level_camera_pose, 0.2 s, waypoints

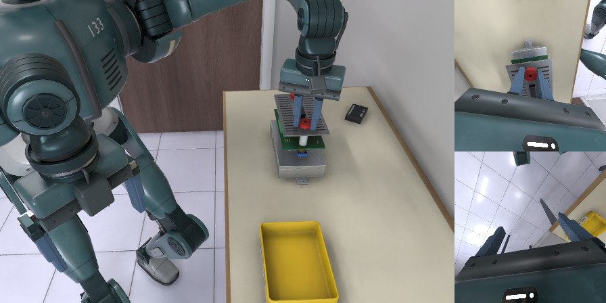R -178 379 279, 0 100 0, 67 0 74, 110. L 146 430 574, 0 100 -1, -94 0 35, 23. Base. Camera 1325, -2 66 75, 100 3 0
R455595320500600500567500574110 L536607394500600499406500535023 B500500500

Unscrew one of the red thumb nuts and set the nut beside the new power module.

L536607394500600500406500535018
